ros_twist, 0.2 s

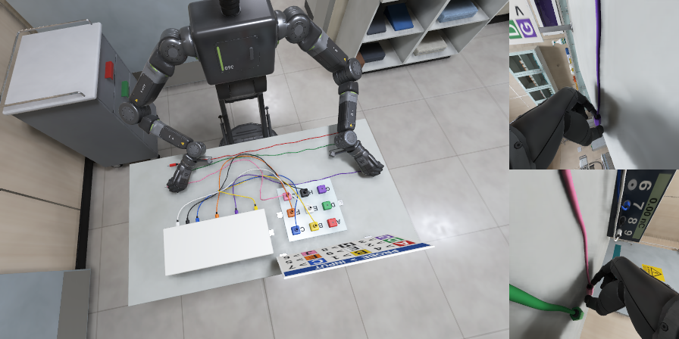R 381 -409 13, -4 -84 -54, 100 -5 0, 12, tips 15 28 124, 15 65 126, 7 44 74, -10 40 66, -21 39 60. L 493 529 12, 7 84 -54, -100 8 0, 11, tips 15 -28 124, 15 -65 125, 7 -44 74, -10 -40 66, -21 -39 60. Base. Camera 770 -48 1003, -36 3 -93, 19 98 -5

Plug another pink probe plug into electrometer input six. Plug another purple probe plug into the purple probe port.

right_twist: {linear: {x: -0.003, y: 0.000, z: -0.021}, angular: {x: 0.00, y: 0.00, z: 0.00}}
right_gripper: {position: 0.006}
right_thumb: {thumb_x: 0.000, thumb_y: 0.006, thumb_z: 0.000}
right_index: {index_x: 0.000, index_y: -0.014, index_z: 0.000}
right_middle: {middle_x: 0.000, middle_y: 0.000, middle_z: 0.000}
right_ring: {ring_x: 0.000, ring_y: 0.000, ring_z: 0.000}
right_little: {little_x: 0.000, little_y: 0.000, little_z: 0.000}
left_twist: {linear: {x: -0.001, y: -0.001, z: -0.019}, angular: {x: 0.00, y: 0.00, z: 0.00}}
left_gripper: {position: 0.006}
left_thumb: {thumb_x: 0.000, thumb_y: -0.005, thumb_z: 0.000}
left_index: {index_x: 0.000, index_y: 0.006, index_z: 0.000}
left_middle: {middle_x: 0.000, middle_y: 0.000, middle_z: 0.000}
left_ring: {ring_x: 0.000, ring_y: 0.000, ring_z: 0.000}
left_little: {little_x: 0.000, little_y: 0.000, little_z: 0.000}
cmd_vel: {linear: {x: 0.000, y: 0.000}, angular: {z: 0.00}}
